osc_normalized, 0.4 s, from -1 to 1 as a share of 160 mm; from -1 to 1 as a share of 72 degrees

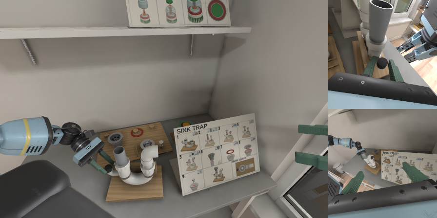R 442 -138 422, 23 89 -40, 96 -27 -4, 110. L 311 397 144, 3 -83 -55, -100 -4 1, 35. Base. Camera 116 40 646, 75 38 -55, 45 -89 0

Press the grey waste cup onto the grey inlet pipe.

[0.000, 0.000, 0.000, 0.000, 0.000, 0.000, -1.00, 0.000, 0.070, 0.065, 0.000, -0.001, 0.014, 0.36, 0.000, 0.000, 0.000]
